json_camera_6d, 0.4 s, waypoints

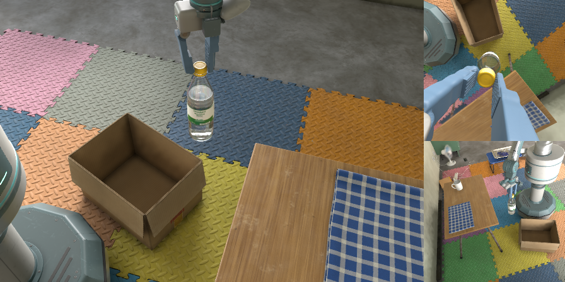R -11 -167 872, 0 66 75, 96 -21 19, 30. Camera 1321, 2 -66 -75
{"arm": {"position": [-0.011, -0.167, 0.872], "rotation": [-0.288, -0.717, 0.635, 0.958, -0.213, 0.194], "gripper": 0.030}}

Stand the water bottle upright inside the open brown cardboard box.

{"arm": {"position": [-0.124, -0.206, 0.963], "rotation": [-0.403, -0.692, 0.599, 0.915, -0.295, 0.275], "gripper": 0.000}}
